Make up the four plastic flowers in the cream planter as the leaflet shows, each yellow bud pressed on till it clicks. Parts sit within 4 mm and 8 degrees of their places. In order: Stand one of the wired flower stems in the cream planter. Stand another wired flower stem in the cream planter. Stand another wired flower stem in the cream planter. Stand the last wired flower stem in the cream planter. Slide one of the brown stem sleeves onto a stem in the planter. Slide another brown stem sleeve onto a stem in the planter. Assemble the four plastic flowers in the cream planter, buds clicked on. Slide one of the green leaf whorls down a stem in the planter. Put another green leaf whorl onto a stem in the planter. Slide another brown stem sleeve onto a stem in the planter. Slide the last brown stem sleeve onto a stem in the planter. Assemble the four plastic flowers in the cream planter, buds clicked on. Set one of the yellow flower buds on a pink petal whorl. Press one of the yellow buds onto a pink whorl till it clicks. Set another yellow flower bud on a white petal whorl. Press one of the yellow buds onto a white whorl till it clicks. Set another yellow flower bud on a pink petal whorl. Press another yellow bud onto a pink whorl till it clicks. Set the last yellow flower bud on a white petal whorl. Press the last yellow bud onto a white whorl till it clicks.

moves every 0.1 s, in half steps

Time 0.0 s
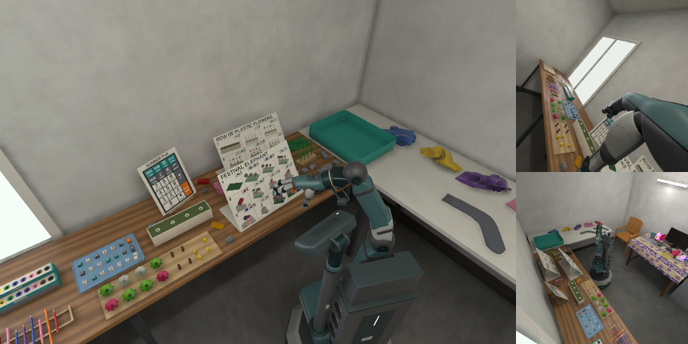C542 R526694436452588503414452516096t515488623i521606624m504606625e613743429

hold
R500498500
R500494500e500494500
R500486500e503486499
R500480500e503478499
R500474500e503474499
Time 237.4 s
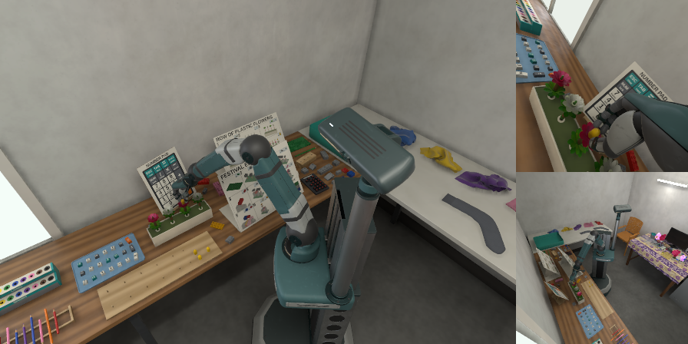C542 R411753497500600500415500553016t514532624i524563626m506562626e497647447

hold
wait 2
R504500498
hold
R504500498
hold
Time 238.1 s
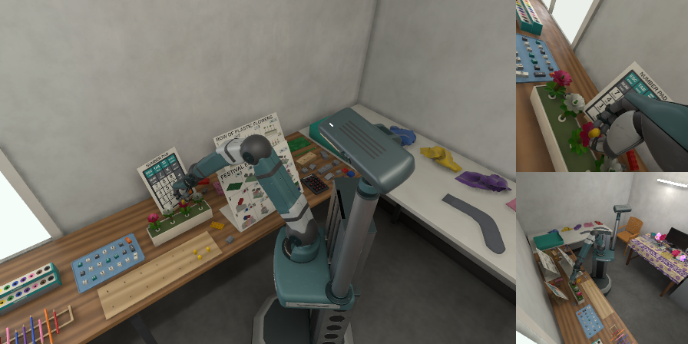C542 R412753496500600500415500553016t514532624i524563626m506563625e498647447

R500500500
hold
Rt501495500i500504500m500505500
hold
R500496500
R500486500t500498500m500501500
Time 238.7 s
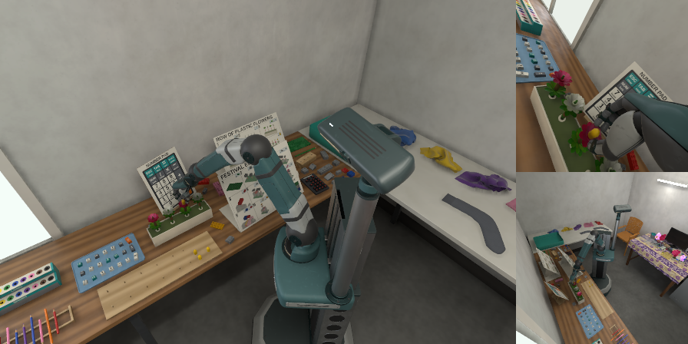C542 R412752496500600500415500553025t515527624i524567626m506567625e498647447

R501474498
R504462491500498500500
R507460476500496500500
R515482450500492500500
R522514426500488500500
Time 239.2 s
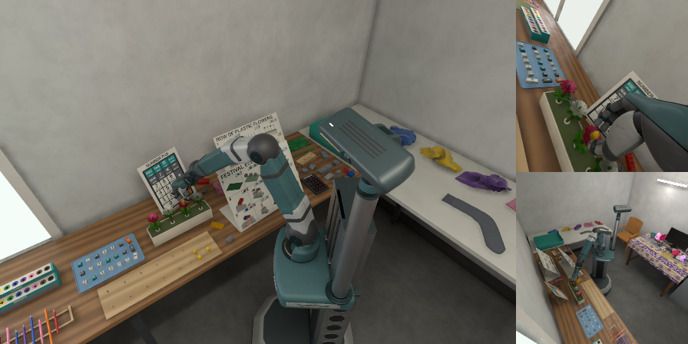C542 R414745488500600500413500549026t515527624i524567626m506567625e504643442

R525536415500486500500
R525548415498486499500
R523554418498486499500
R520556419498486499500
R521556417500486500500
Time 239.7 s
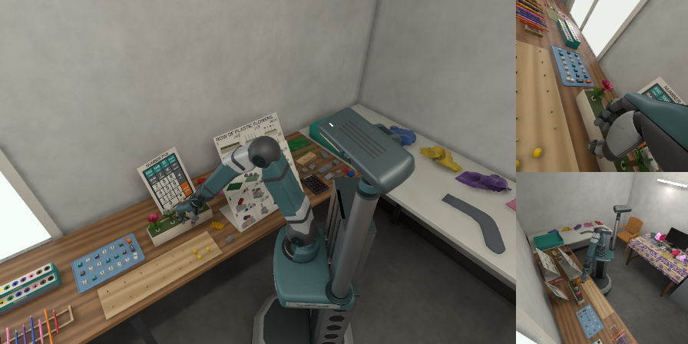C542 R421759466500600500407500537026t515527624i524567626m506567625e504641436

R524554419500486500500
R521550432500486500500
R514546449500490500500
R507538469498494499500
R502528487
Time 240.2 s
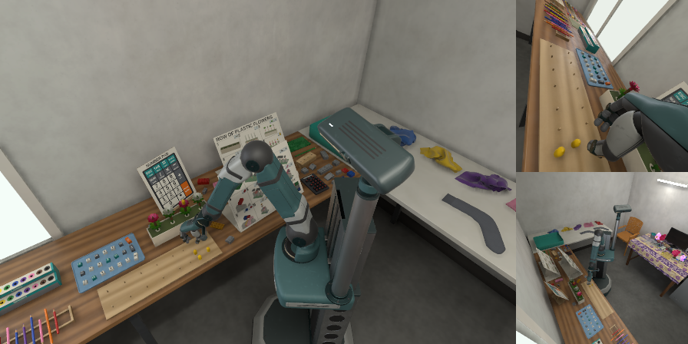C542 R425771453500600500404500528026t515527624i524567626m506567625e499643434

R502518494
R499508497
R498504499
hold
R500500500
hold
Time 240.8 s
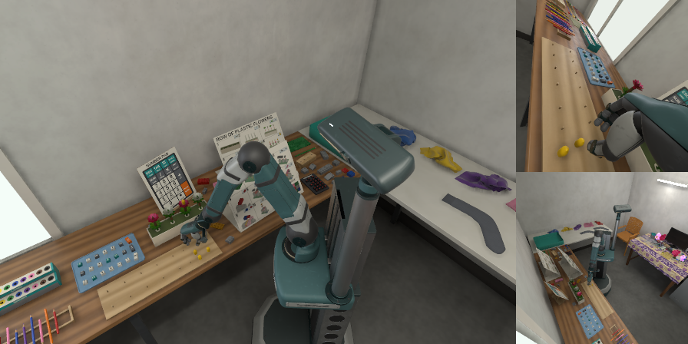C542 R425773452500600500404500528026t515527624i524567626m506567625e496645435

hold
R501512498
R501524498
R501538498
R500548500
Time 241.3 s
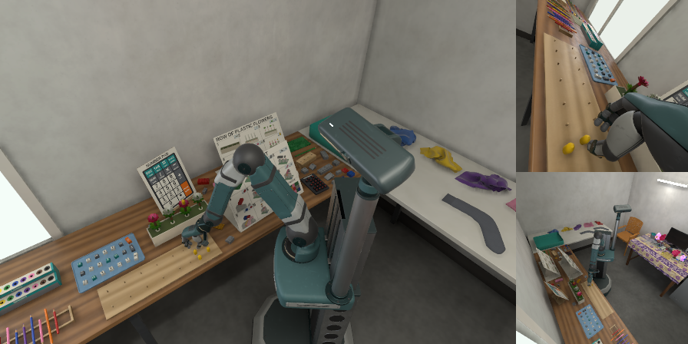C542 R426780452500600500404500528026t515527624i524567626m506567625e492647436

R500548500
R500542500
R500530500
R500518500
hold
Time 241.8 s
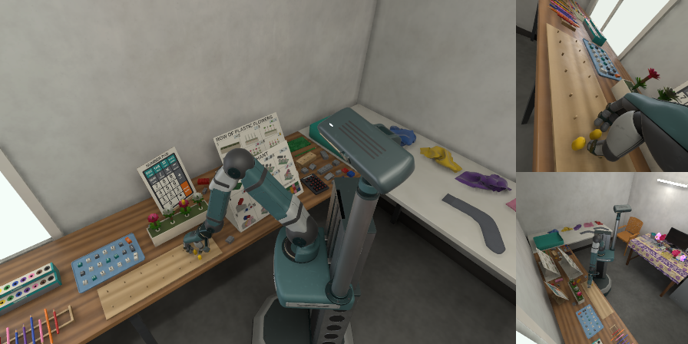C542 R425788452500600500404500528026t515527624i524567626m506567625e484653438

R500502500
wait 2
Rt500505500i500494500m500495500
hold
Rt500505500i499494500m500494500
Rt500504500i499493500m500494500
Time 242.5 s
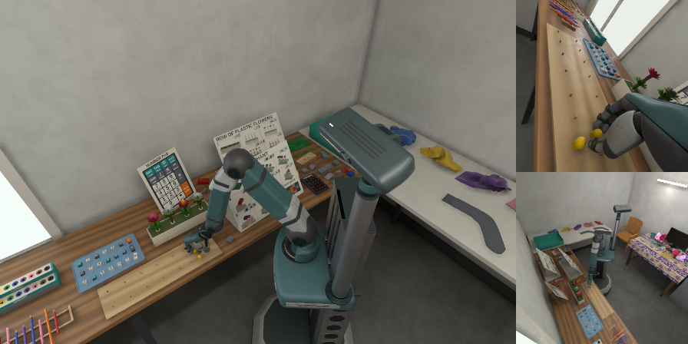C542 R425789452500600500404500528016t515531624i524562626m506563626e484653438

Rt500504500i500494500m500494500
Rt500504500i500493500m500494500
Rt500500499i500498499m500499499
Rt500505498i499497498m500498498
Rt501510497i499496498m500497498
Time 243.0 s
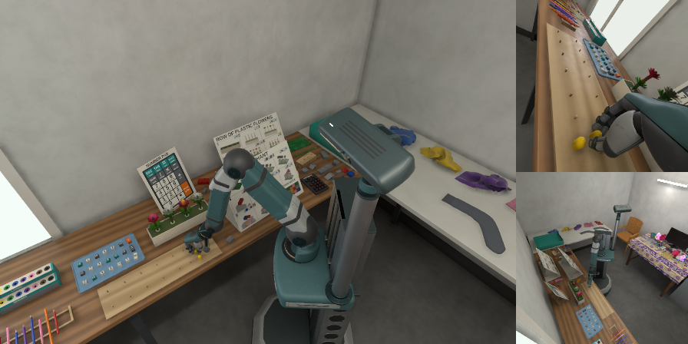C542 R425788452500600500404500528010t515532624i524556626m507558625e484653438

hold
R500498500t501508498
R500490500
R500480500
R499464502
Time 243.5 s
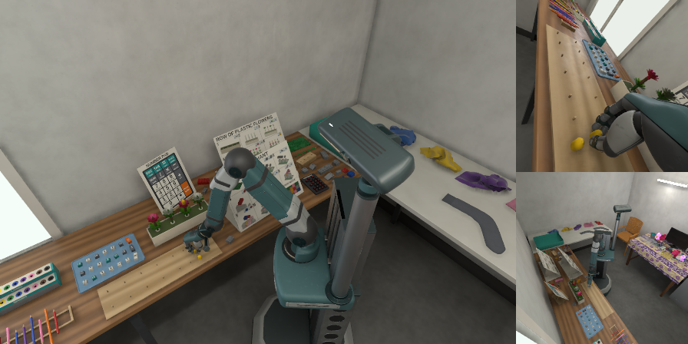C542 R425786452500600500404500528008t515534624i524556626m507558625e486652438

R497450505
R485440519500504500500
R470432533500506500500
R459430545500506500500
R454428553500508500500
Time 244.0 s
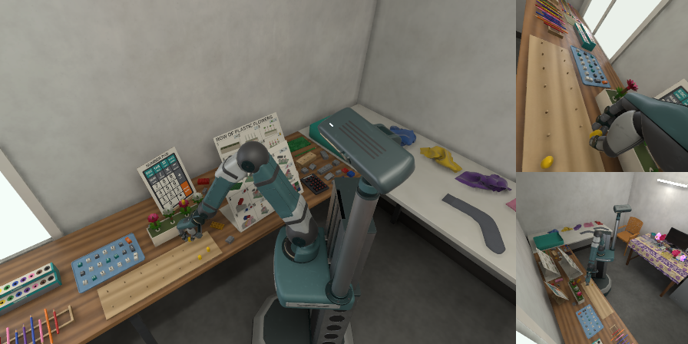C542 R420770458500600500405500532008t515534624i524556626m507558625e496645436

R452428555500508500500
R451432556500508500500
R450432558502508501500
R452434559502508501500
R452436559500506500500
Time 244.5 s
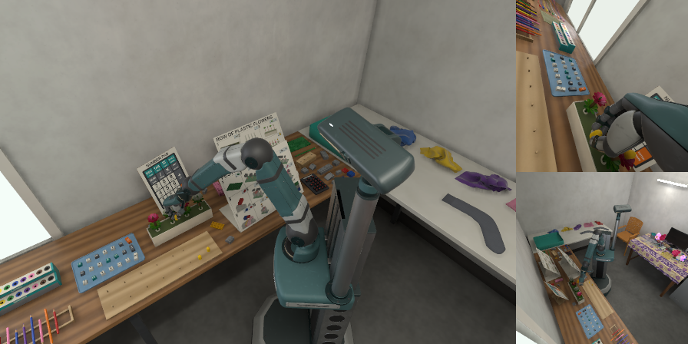C542 R406751473500600500408500539008t515534624i524556626m507558625e499644439

R450442558500506500500
R455454554500506500500
R462470544502504501500
R478494528502502501500
R491514513
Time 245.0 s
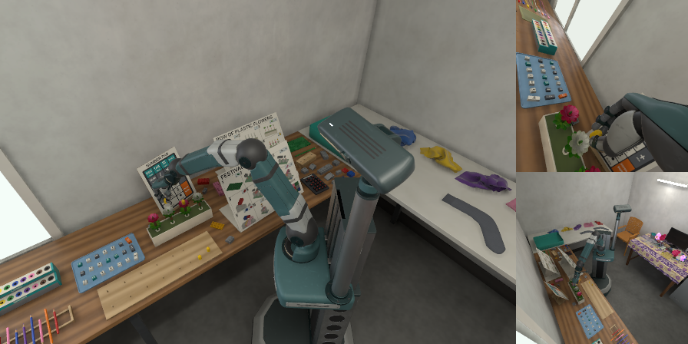C542 R395741486500600500410500543008t515534624i524556626m507558625e494648443

R498516503
R500508500
R500504500
hold
hold
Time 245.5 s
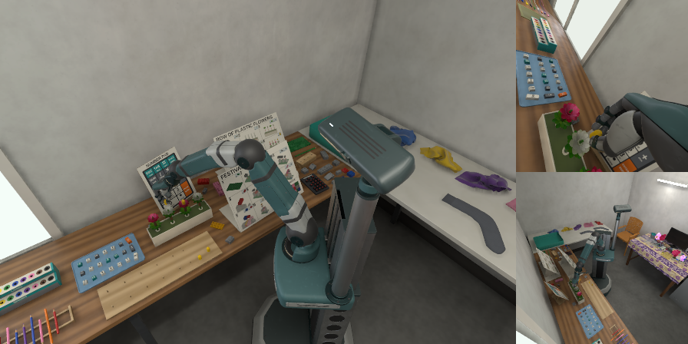C542 R395743486500600500410500543008t515534624i524556626m507558625e493649444

hold
hold
R498510499
R499522497
R499530497
R498532499
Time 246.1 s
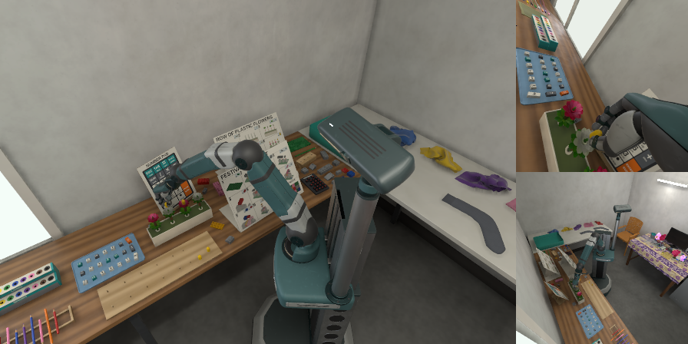C542 R395748486500600500410500543008t515534624i524556626m507558625e491650444

R500526500
R500520500
R500516500
R500514500
hold
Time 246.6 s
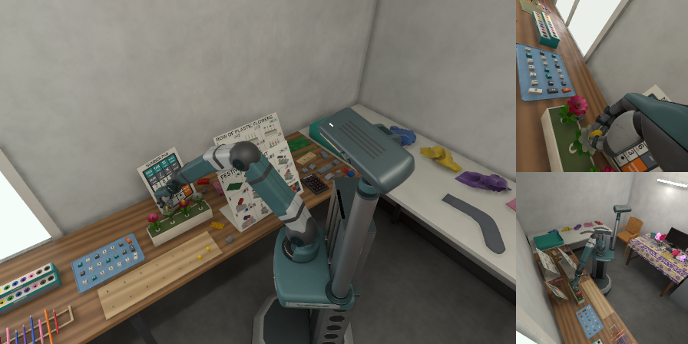C542 R395753486500600500410500543008t515534624i524556626m507558625e489652445

hold
hold
R500500500t501504499i499498499m500498499
Rt500501500i500499500m500499500
Rt500498500i500502500m500502500
Rt500496500i500504500m500504500
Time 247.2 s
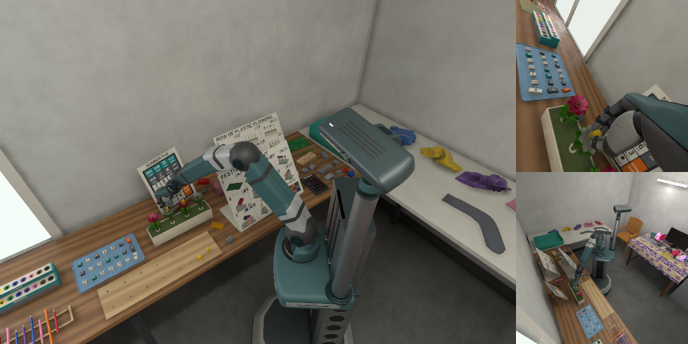C542 R395753486500600500410500543011t515533624i524557626m507559626e489652445

hold
Rt500498500i500503500m500503500
Rt500501500i500503500
hold
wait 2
Rt500505500i500494500m500494500
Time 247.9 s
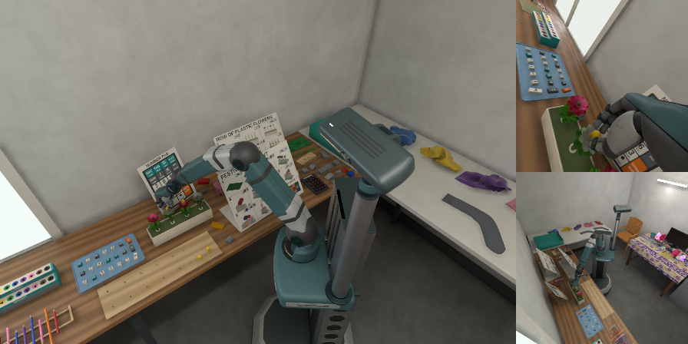C542 R395753486500600500410500543017t515531624i524563626m507563625e489652445

hold
Ri500493500m500494500
Rt500499500i500493499m500499499
Ri499493499
Rt500506498i499498499m499496498
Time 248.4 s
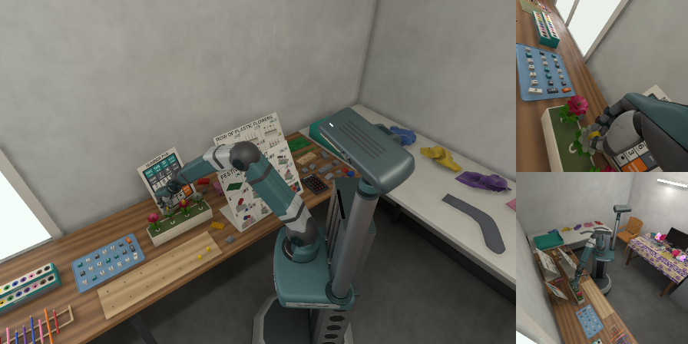C542 R395753486500600500410500543009t515532625i525554626m507558625e489652445

Rt501514496i498498498m499494498
Rt501512497i499499499m499495499
Ri499496498
Rt501510497i499495498m500495498
Ri499494498m500494497
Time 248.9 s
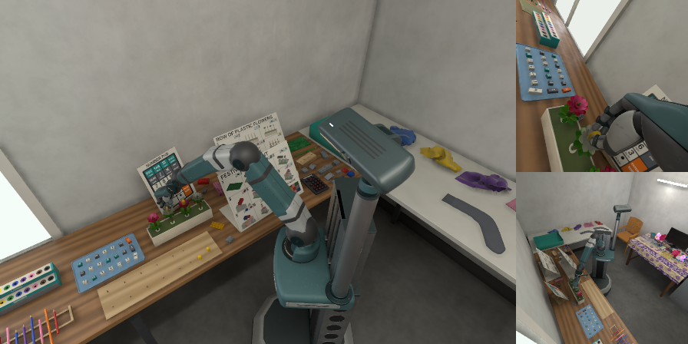C542 R395753486500600500410500543006t515535624i524555625m506557625e489652445

R503502502
R503504502
R503508502499502502500t501511496
R503516502501502503500t501513496m500493497
R503524499t501514496i498494498
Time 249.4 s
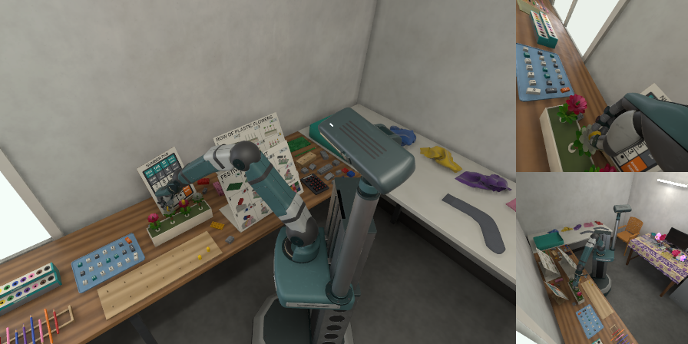C542 R395753487498600501410498544006t515535624i524555625m506556625e489652446

R504530498
R504534498
R504536498t501514495
R501536498499500497500
R501534498
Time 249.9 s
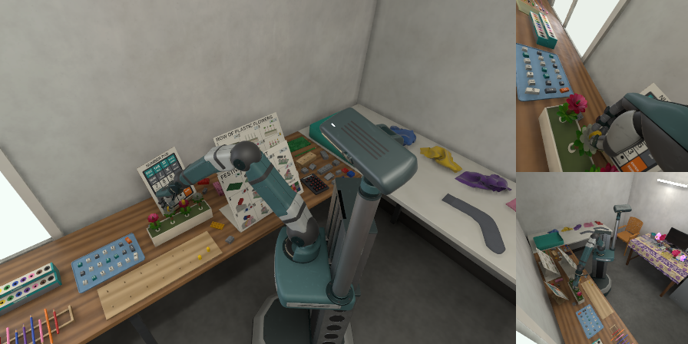C542 R395754487496600502410496543006t515535624i524555625m507557625e489652446

hold
hold
R501520498497500493500
R498508499
R494502501498500496500
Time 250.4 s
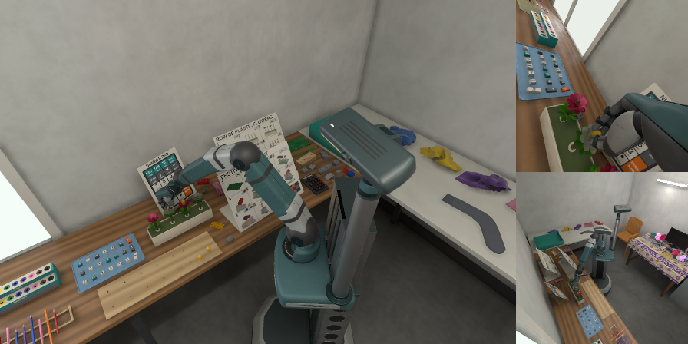C542 R395754487499600501410499543006t515535624i524555625m507557625e489652446

R492498502
hold
R497500501
Ri499493497
hold
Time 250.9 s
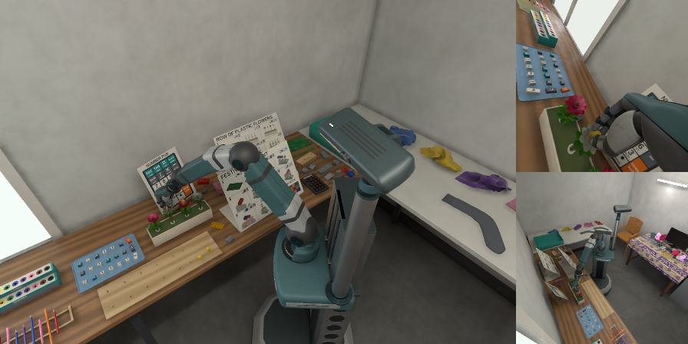C542 R394753487500600500410500543006t515535624i524555625m507557625e488652446

Rt501510497i499495498m499494497
Rt500503499i499499500m500498499
Rt500499500i499502500m500501500
Rt500497500i500504500m500504500
Rt500496500i500504500m500504500
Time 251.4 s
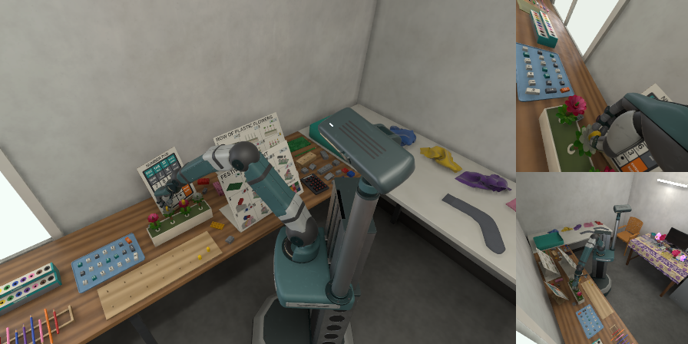C542 R394753487500600500410500543009t515533624i524557625m506558625e488652446

Rt500497500
Rt500499500i500504500m500503500
hold
hold
R503498499
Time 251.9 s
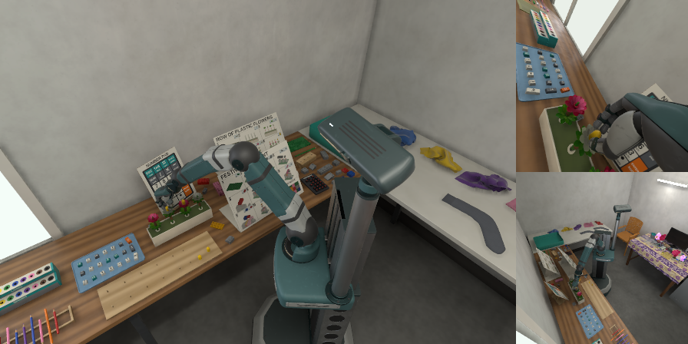C542 R394753487500600500410500543016t515531624i524562625m506563625e488652446

R504494498
R508494496
R509498497t500500501
R507500497
R504500498
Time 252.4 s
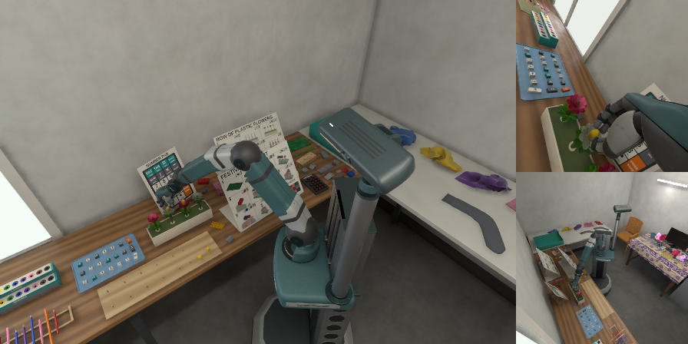C542 R396753486499600500410499543017t515531625i524562625m506563625e490651445

hold
hold
hold
R502500501
R503500499
hold
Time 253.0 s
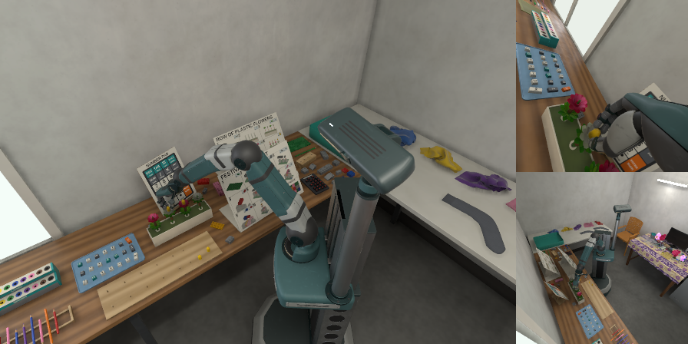C542 R396753486500600500410500543017t515531625i524562625m506563625e490651445

R501500498
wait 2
R500498500t500495500i500505500m500504500
R500494500
R500484500
R501472498
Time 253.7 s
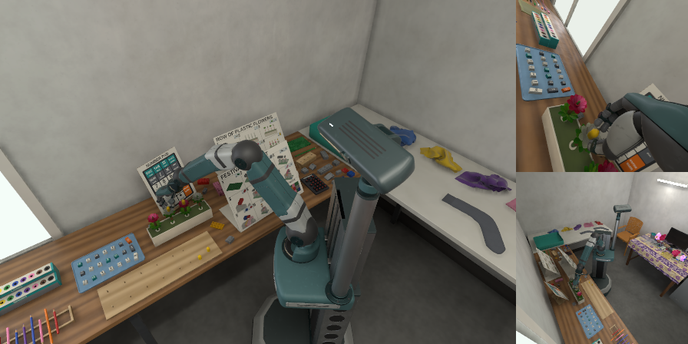C542 R396751486500600500410500543025t515527625i524567625m506567625e491650445

R511462488500498500500m500501500
R523462474
R542488454500494500500
R557520435501492498500
R561540426498492499500
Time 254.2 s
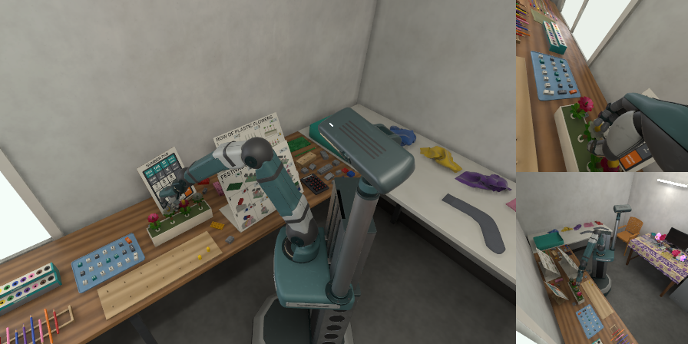C542 R405747476500600501408499540026t515526625i524567625m506567625e500644439

R560548425498492499500
R560550427498490499500
R560552425500488500500
R559552426500488500500
R559552429499488497500
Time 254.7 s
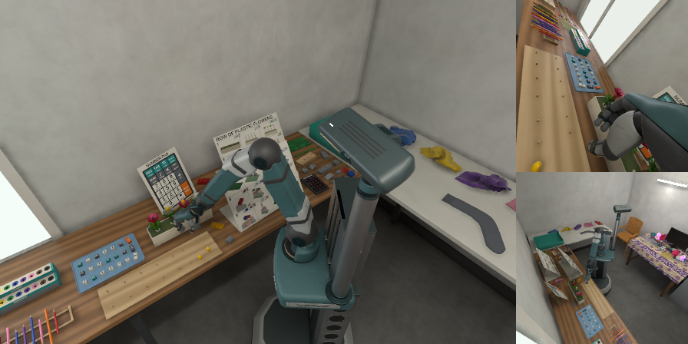C542 R422760456499600501405499530026t515526625i524567625m506568625e505640433

R551548438498490499500
R540544450498492499500
R523540470498494499500
R509532487
R501520496
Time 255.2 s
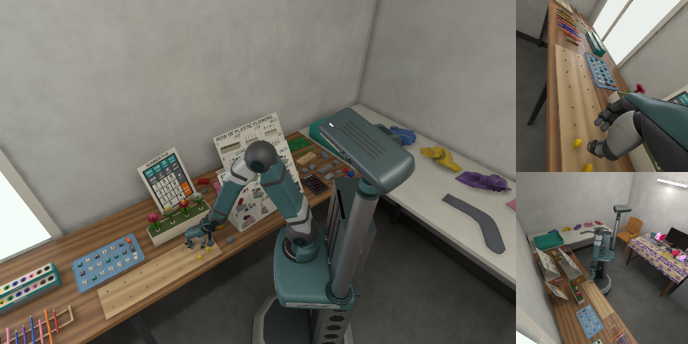C542 R431772445500600500403500524026t515526625i524567625m506568625e501642432

R499510497
hold
R500500500
hold
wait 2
R502512501
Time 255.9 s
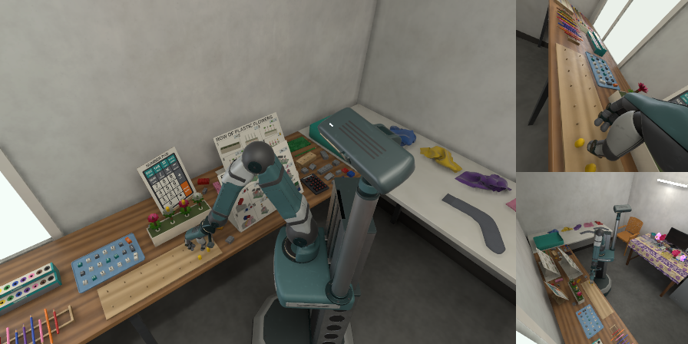C542 R431773445500600500403500524026t515526625i524567625m506568625e500642432

R503524499
R500538500
R500548500
R500550500
R500544500
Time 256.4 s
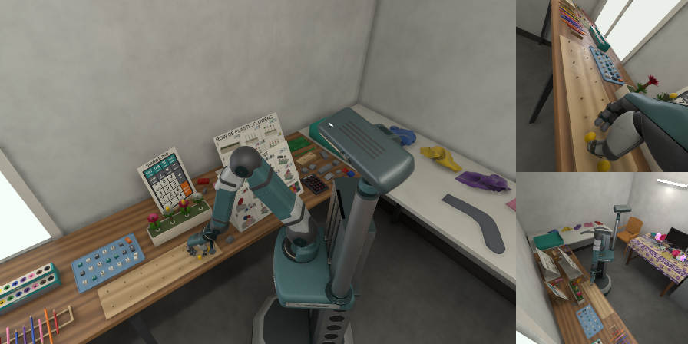C542 R431785445500600500403500524026t515526625i524567625m506568625e490648434

R500532500
R500518500
hold
R502502501
hold
hold
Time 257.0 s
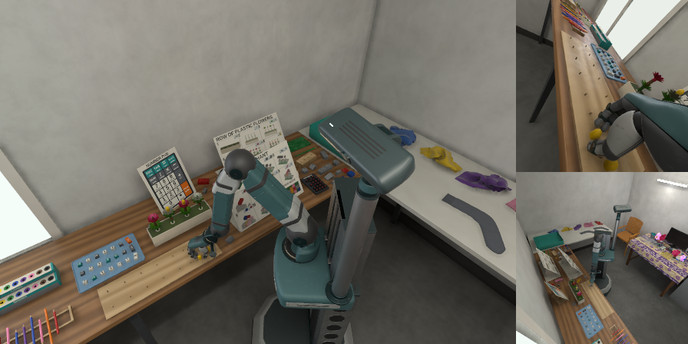C542 R431789445500600500403500524026t515526625i524567625m506568625e485652436

Rt500507500i500495500m500495500
hold
Ri500495500m500495500
Rt500506500i500495500m500495500
Rt500505500i500495500m500495500
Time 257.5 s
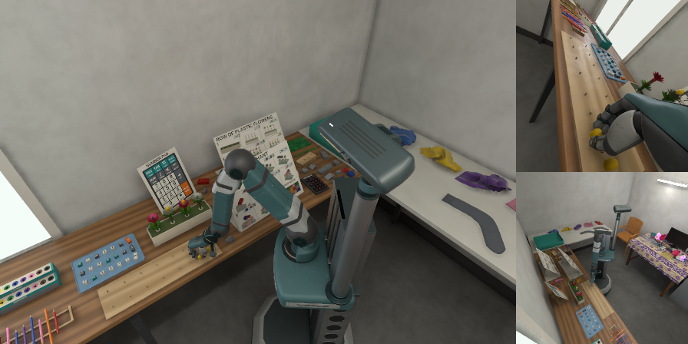C542 R431789445500600500403500524012t515534625i524561626m506561625e485652436

Rt500506500i500494500m500495500
Rt500502499i500499500m500499500
R500500500t501507498i499498499m500498499
Rt501510496i499496498m500497498
hold
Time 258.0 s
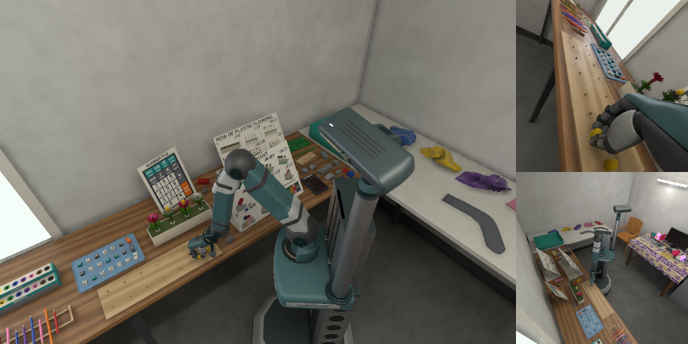C542 R431789445500600500403500524008t515536624i524560626m507559625e485652436

R500498500t501509497i499494498m500496498
R500490500
R500480500
R499466502
R495452504
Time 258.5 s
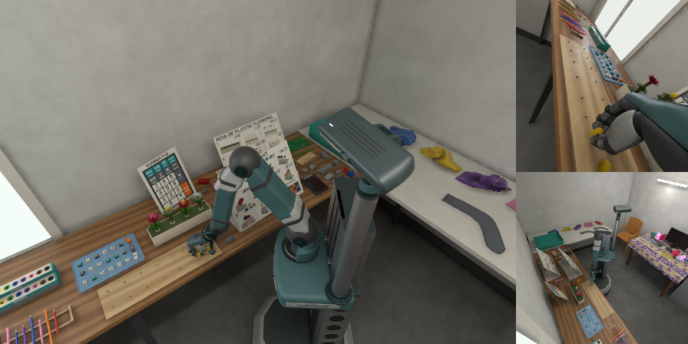C542 R431783445500600500403500524008t515536624i524559625m507559625e489649435

R475442515500502500500
R453440529500504500500
R439442535500504500500
R431442540500504500500
R430444544500506500500
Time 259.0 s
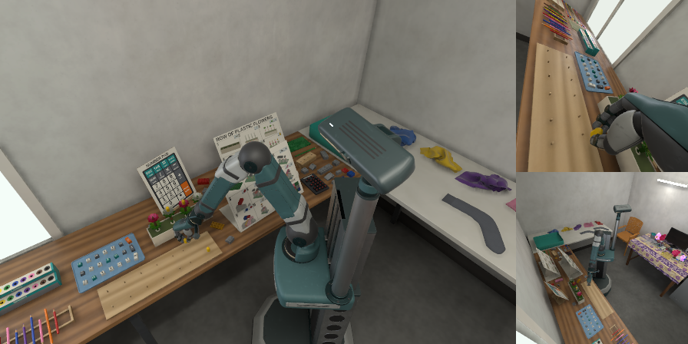C542 R418768452500600500404500527008t515536624i524559625m507559625e497644434

R430444544
R429444543502504501500
R430442544502504501500
R430442544500504500500
R432442543500504500500
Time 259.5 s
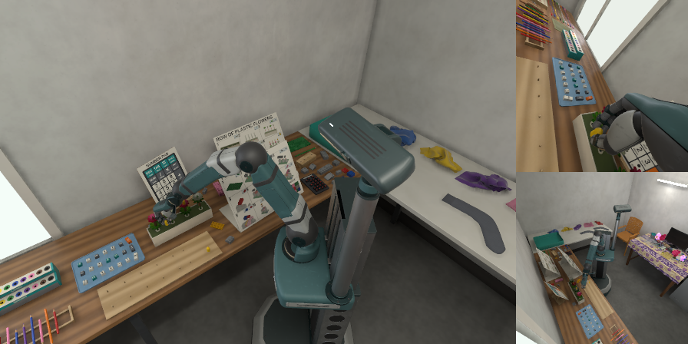C542 R397751466501600500405501532008t515536624i524559625m507559625e494646437

R432444543501504503500
R433448541501504503500
R439460538
R449476531500502500500
R469498520
